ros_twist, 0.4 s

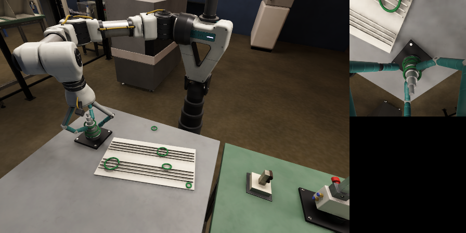R 544 -242 51, -15 -4 -99, 25 -97 0, 42, tips 0 -27 168, 24 13 167, -25 13 167. Camera 888 196 530, -73 -26 -63, -39 92 8

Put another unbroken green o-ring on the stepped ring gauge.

twist: {linear: {x: -0.003, y: 0.000, z: -0.006}, angular: {x: 0.06, y: -0.27, z: 0.02}}
gripper: {position: 0.041}
thumb: {thumb_x: 0.000, thumb_y: 0.000, thumb_z: 0.000}
index: {index_x: 0.000, index_y: 0.000, index_z: 0.000}
middle: {middle_x: 0.004, middle_y: 0.001, middle_z: 0.000}
